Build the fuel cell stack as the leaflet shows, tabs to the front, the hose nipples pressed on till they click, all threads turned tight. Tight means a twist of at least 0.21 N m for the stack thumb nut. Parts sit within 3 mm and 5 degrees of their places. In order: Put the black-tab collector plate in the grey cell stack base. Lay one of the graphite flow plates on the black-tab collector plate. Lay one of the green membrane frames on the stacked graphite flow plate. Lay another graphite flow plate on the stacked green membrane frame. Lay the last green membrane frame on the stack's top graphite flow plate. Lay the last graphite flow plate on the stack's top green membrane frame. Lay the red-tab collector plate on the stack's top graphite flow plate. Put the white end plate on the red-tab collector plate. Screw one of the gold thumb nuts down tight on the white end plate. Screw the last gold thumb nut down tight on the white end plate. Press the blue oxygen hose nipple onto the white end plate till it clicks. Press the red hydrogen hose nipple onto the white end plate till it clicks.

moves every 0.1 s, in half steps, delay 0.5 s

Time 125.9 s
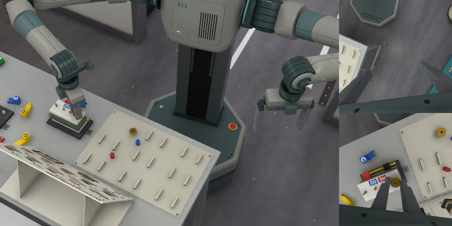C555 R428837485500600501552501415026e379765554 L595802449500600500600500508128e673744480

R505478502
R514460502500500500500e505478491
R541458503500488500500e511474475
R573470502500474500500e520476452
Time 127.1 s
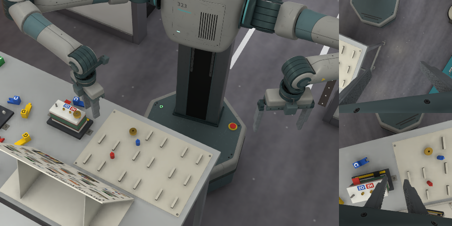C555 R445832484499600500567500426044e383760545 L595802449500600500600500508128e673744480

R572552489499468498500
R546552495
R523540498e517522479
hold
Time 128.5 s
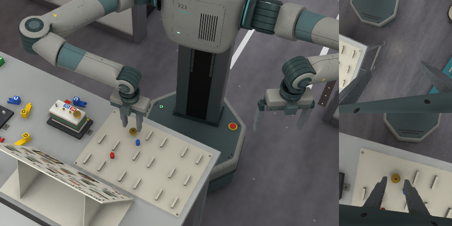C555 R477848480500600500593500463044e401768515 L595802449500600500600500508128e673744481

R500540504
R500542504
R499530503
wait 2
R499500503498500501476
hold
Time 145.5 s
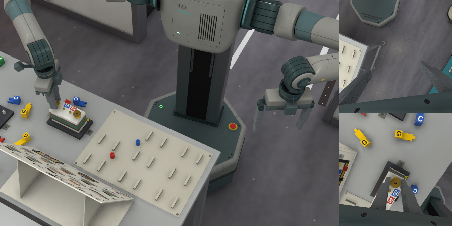C555 R407836496500600500533500594027e375767575 L594802449500600500600500508128e673744481

hold
hold
R501498502500456500510e501492497
R501498502500410500509
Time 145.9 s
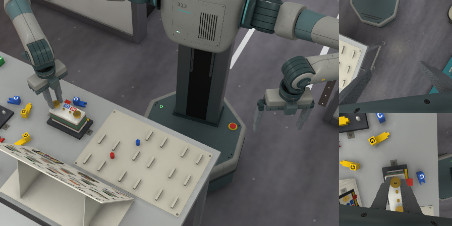C555 R407836496500600500571500570027e375767575 L595802449500600500600500508128e673744480

R501498502500372500500
R501498502500356500500
R501498502500352500500
R501498502500350500500e500502496
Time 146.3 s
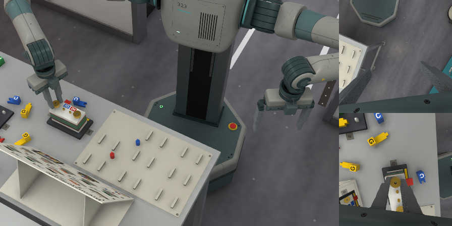C555 R407836496500600500572500570027e375767575 L595802449500600500600500508128e673744480

R502498504500350500500
R501498502500350500500
R501498502500350500500e501496497
R501498502500350500500
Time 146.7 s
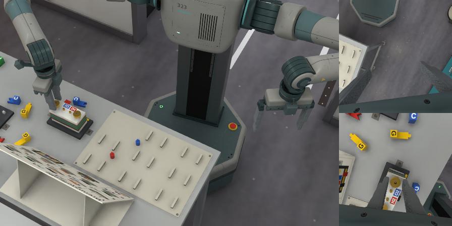C555 R407836496500600500514500599036e375767575 L595802449500600500600500508128e673744481

R501498502500350500500
R503498501500350500500
R501498502499350498500
R501498502500350500500e499502498
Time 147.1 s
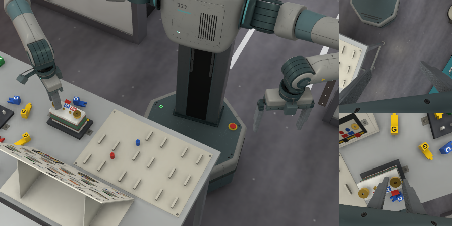C555 R407836496500600500430499571036e375768574 L595802449500600500600500508128e673744480

R501498502500350500500
R501498502500350500500
R501500502500350500500e501496497
R501500502500350500500
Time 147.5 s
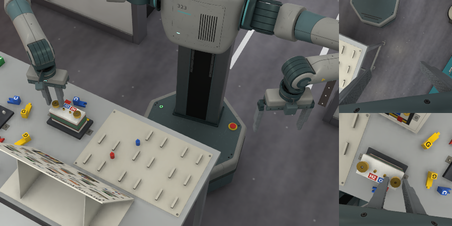C555 R408836496499600500400499508036e375768574 L595802449500600500600500508128e673745481

R501498502500350500500
R501496502500350500500
R501498502500350500500
R501498502500350500500e500502496
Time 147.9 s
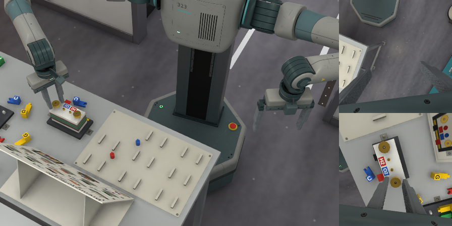C555 R408836496500600500426500433036e375768575 L595802449500600500600500508128e673744480

R501498502500350500500
R501498502500350500500
R501498502500350500500e500500496
R501498502501350502500
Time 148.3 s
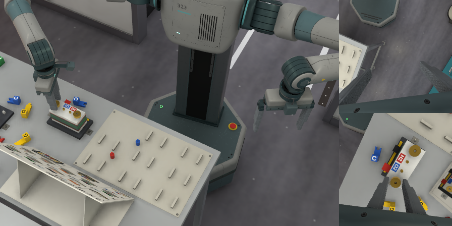C555 R408836496500600500499500400036e375768575 L595802449500600500600500508128e673745481

R501498502501350502500
R501500502501356502500
R501498502500394500500e501496497
R501498502500438500480
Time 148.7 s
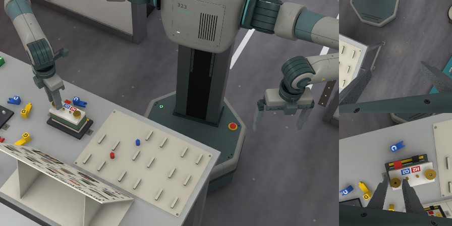C555 R408836496500600500572500431036e375769575 L595802449500600500600500508128e673744480

hold
R501498502500500500500
R501498502500544500500
R501498502500590500500
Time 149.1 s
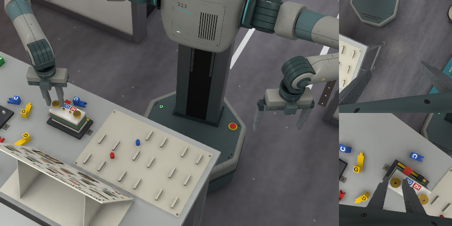C555 R408836496500600500600500504036e375769575 L595802449500600500600500508128e673744480

R501498502500628500500
R501498502500644500500
R501498502500648500500e500498496
R501498502500650500500
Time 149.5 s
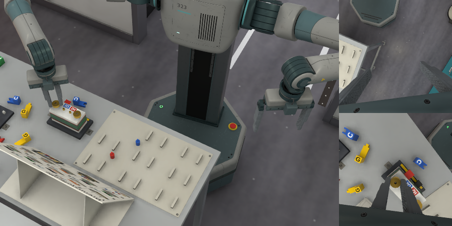C555 R408837496500600500598500520026e375768575 L595802449500600500600500508128e673744481

R501498502500650500500
R501498502500650500500e501494497
R501498502500650500500
R501498502500650500500
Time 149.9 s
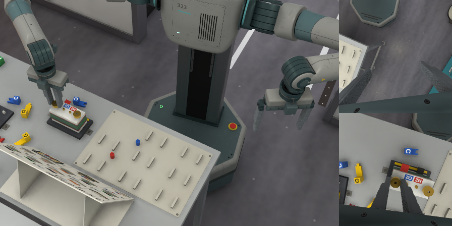C555 R408837496500600500590500457026e375769575 L595802449500600500600500508128e673744481

R501498502500650500500
R501498502500650500500
R501498502500650500500e500498496
R501498502500652500500
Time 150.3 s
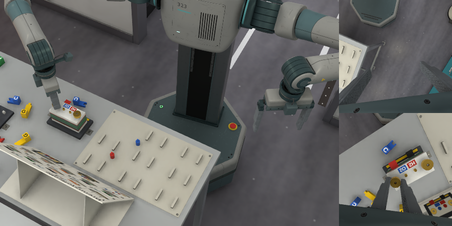C555 R408837496500600500520500402026e375768575 L595802449500600500600500508128e673744481

R501498502500652500500
R501498502500650500500e501492497
R502498504500650500500
R502498504500650500500
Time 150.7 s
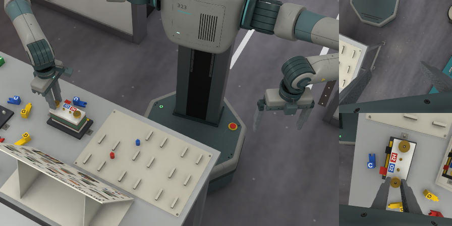C555 R408837496500600500451500413026e375768575 L595802449500600500600500508128e673745481

R502498504500650500500
R502498504500650500500
R502498504500650500500e500498496
R502498504500650500500
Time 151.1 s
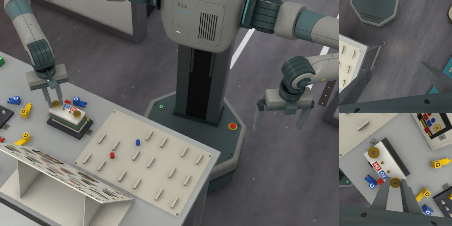C555 R408837496500600500403500477026e375768575 L595802449500600500600500508128e673744480

R502498504500650500500
R502498504500650500500e502494495
R502498504500652500500
R502498504500652500500
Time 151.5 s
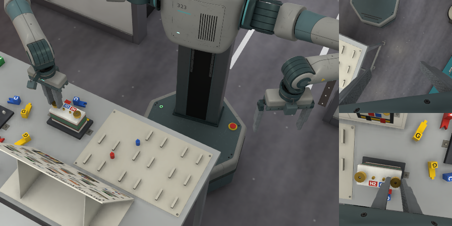C555 R407837496500600500417500555026e375768575 L595802449500600500600500508128e673744481

R501498502500650500500
R501498502500642500500
R501498502500604500500
R501498502500562500500
